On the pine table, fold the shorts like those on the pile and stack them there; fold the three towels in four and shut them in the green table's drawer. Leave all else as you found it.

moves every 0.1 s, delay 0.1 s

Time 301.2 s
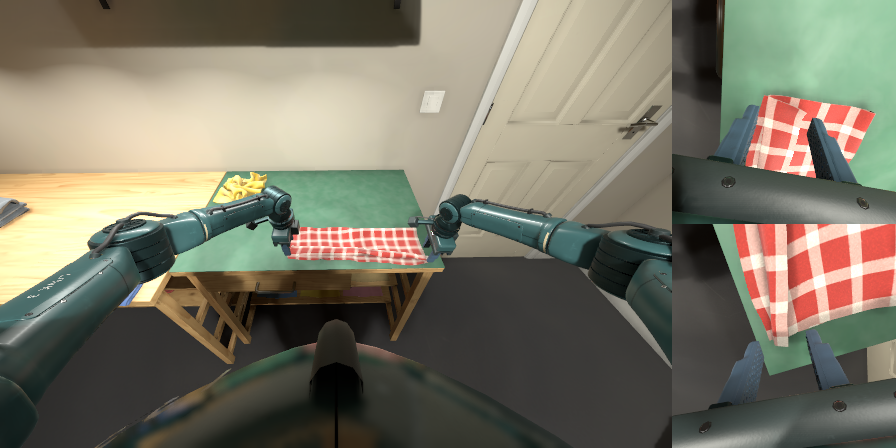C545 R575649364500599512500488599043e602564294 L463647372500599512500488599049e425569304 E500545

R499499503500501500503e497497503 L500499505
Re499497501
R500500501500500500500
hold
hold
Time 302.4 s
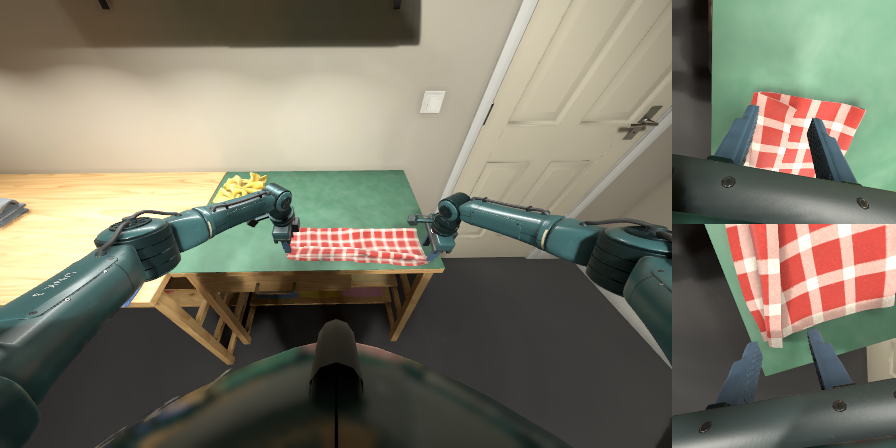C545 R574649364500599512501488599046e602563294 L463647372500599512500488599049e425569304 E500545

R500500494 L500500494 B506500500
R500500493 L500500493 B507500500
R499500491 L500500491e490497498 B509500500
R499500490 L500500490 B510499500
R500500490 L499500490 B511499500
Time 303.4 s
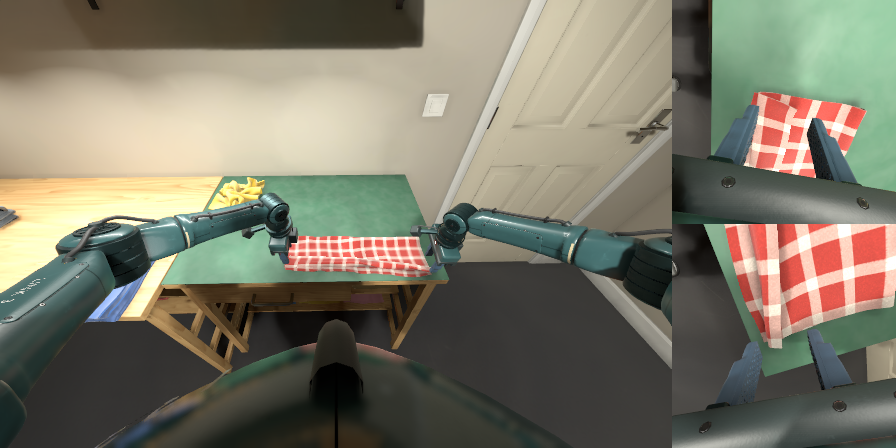C545 R574648352500599513501487599046e610562288 L462646361500599512500488599049e414569301 E500545

R500501485 L500500485 B515499500
R499501485e508495493 L499501485 B515499500
R499500484 L499501484 B516499500
R499499484 L499500484 B517499500
R500501483 L500500484 B517500500
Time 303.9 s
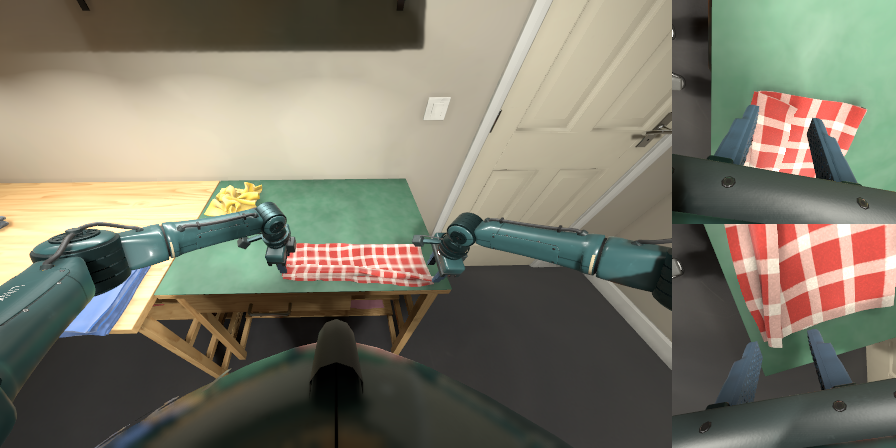C545 R573649343500599513501487599046e615560283 L462647352500599512500488599049e408569298 E500545

R500501484 L500500484 B516500500
R499500484 L500500483 B516499500
R499500484 L499500484 B516499500
R500500485 L500500485e492498496 B516499500
R499500485 L499500485e492496497 B516500500
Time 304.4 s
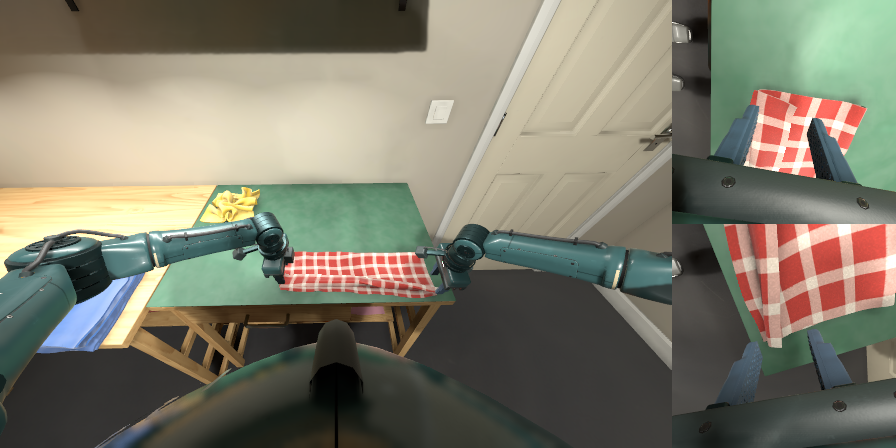C545 R573649334500599512501488599046e618560279 L462647343500599512500488599049e403569295 E500545

R499500485 L499500485 B515500500
R499500486 L499500486 B514499499
R500500487 L500500486 B514499499
R500501487 L500500487 B513499500
R499501488 L499501488 B512500500
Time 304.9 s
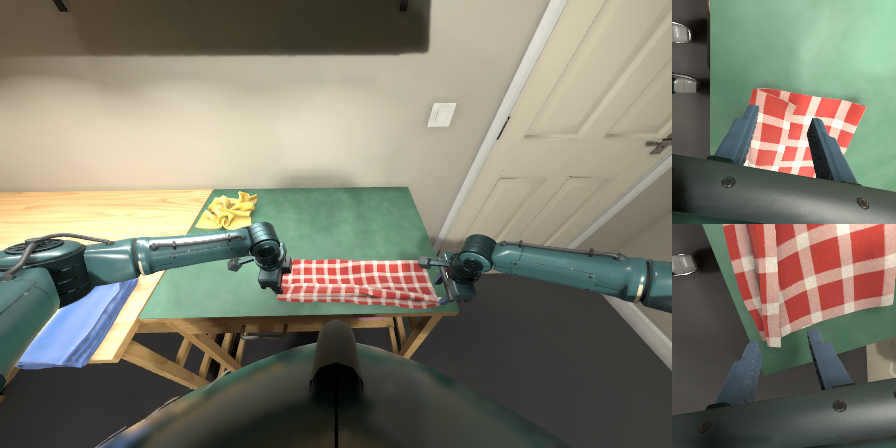C545 R573649327500599512501488599046e621559274 L461646335500599512500488599049e399568292 E500545

R499500488 L500501488 B511500500
R500500490 L500500490 B510500500
R500500492 L499500492 B509499500
R500500492 L500500492 B508499500
R500500493 L500500493 B507500500
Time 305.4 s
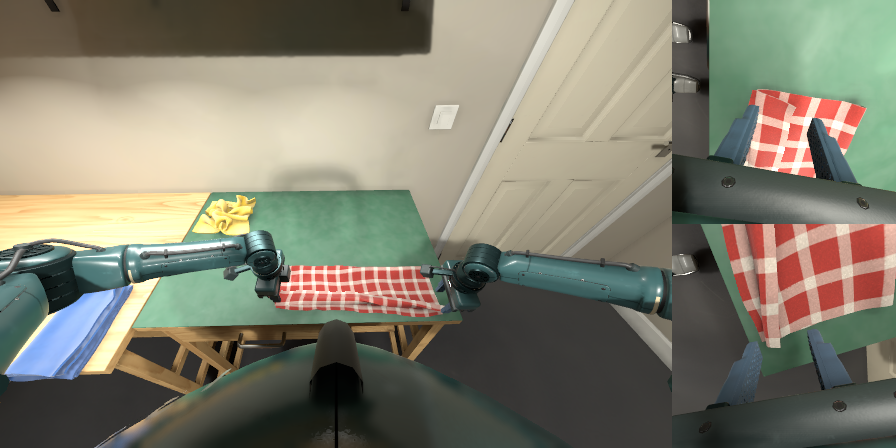C545 R573649321500599512501488599046e623558272 L461647330500599512500488599049e397569290 E500545

R499500494 L500499495 B506500500
R499500496 L500500496 B504500500
R500500497 L500500497 B503500500
hold
hold
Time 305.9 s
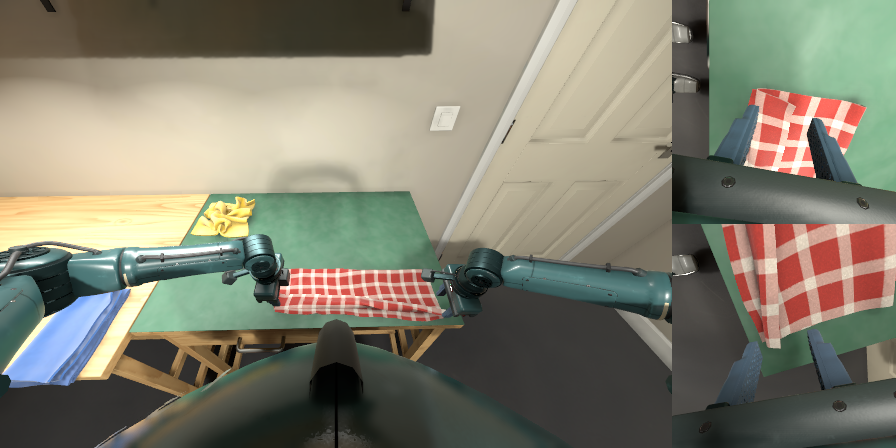C545 R572649319500599512501488599046e624558271 L461647328500599512500488599049e397569290 E500545

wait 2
R500499500 L500499500
Re502503499 Le498503500
Re503506498 Le497506501
Re503508497 Le497508501
Re503509497 Le497508501
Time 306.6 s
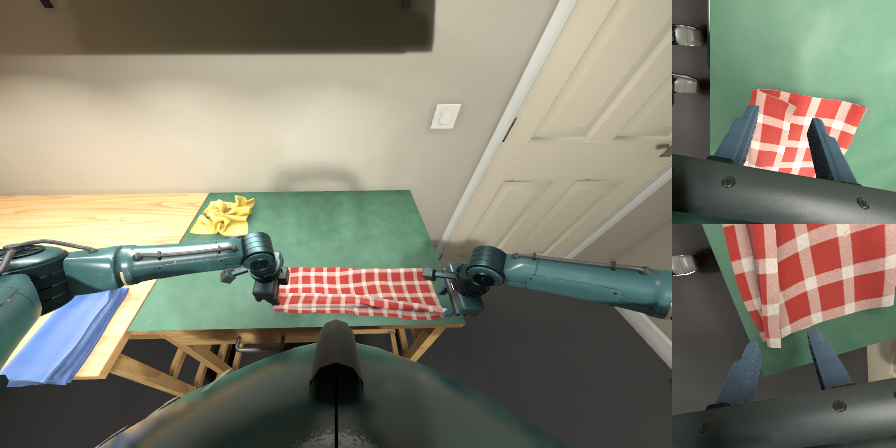C545 R572645319500599512501488599046e625557270 L461643328500599512500488599049e396568290 E500545

Re503511496 Le497510501
Re504512496 Le497511501
Re503512496 Le497511501
Re503512497 Le497511501
Re503512497 Le498511501
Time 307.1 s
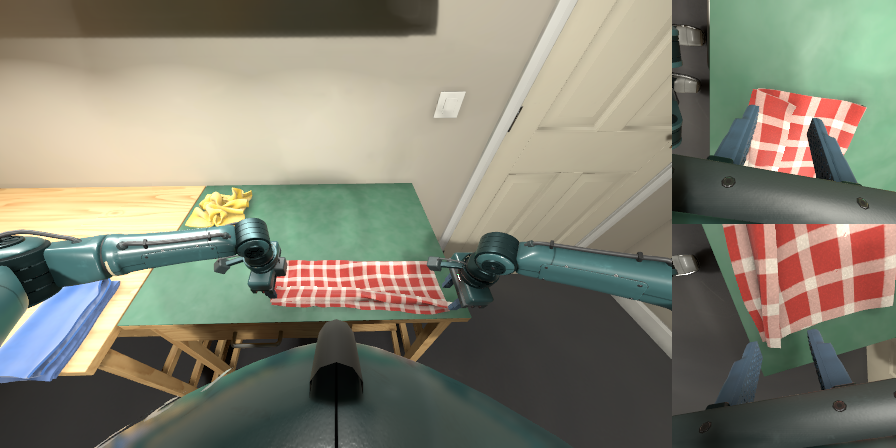C545 R572635319500599512501488599046e627554268 L461633328500599512500488599049e394564290 E500545

Re502511497 L501501500e498511501
R500500500e502509498 L501500501e499508501
Re501508498 Le499507501
R500501500e501506499 L500501500e499505501
Re500504500 Le499503500
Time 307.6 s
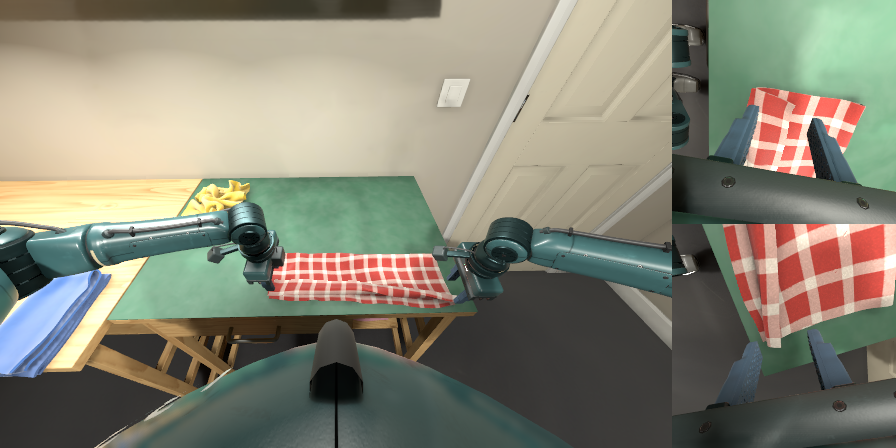C545 R572627319500599512501488599046e628550266 L461625328500599512500488599049e393560291 E500545

hold
hold
hold
R500501501497500500500 L500501501497500500500
R499501501494500500497 L500500502494500500500
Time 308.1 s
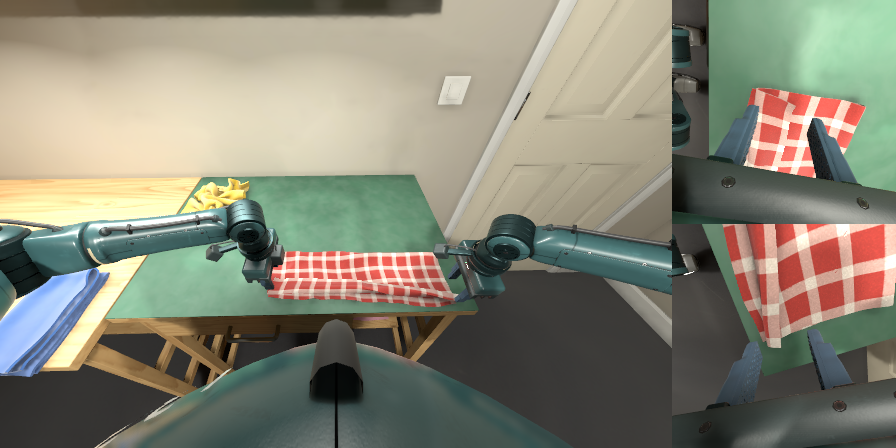C545 R572626319500599512501488599046e627550267 L461624328500599511500489599049e393559291 E500545

R499500502492500500500 L499500503492500500500
R499500502489500500500 L499501503489500500500
R499500503488500500500 L499501503488499500500
R499501503488500500500 L499501504488499500500
R499500502487500500500 L499500504488500500500
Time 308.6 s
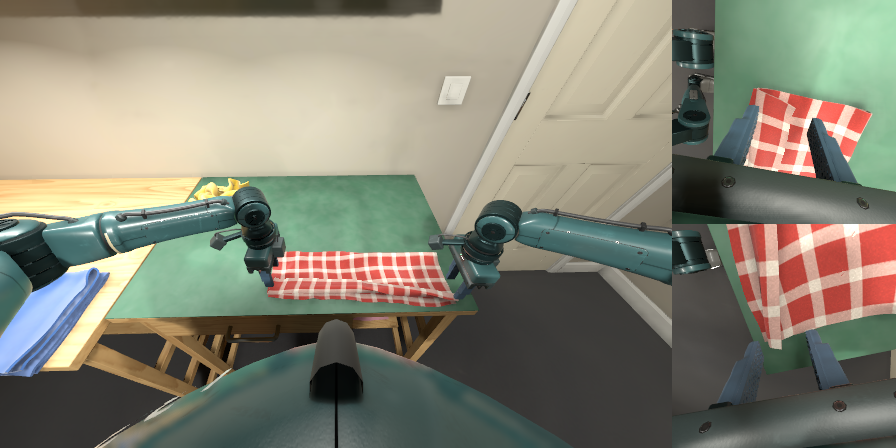C545 R572626320500600493501507600043e623551275 L461625329500600492500508600049e398560295 E500545

R499500502487500500500 L500500503488500500497
R499500503488500500500 L499500503487500500500
R499499503488500500500 L499500503487500500500
R499499503488500500500 L499500504488500500500
R499500503488500500497 L499500504489500500500
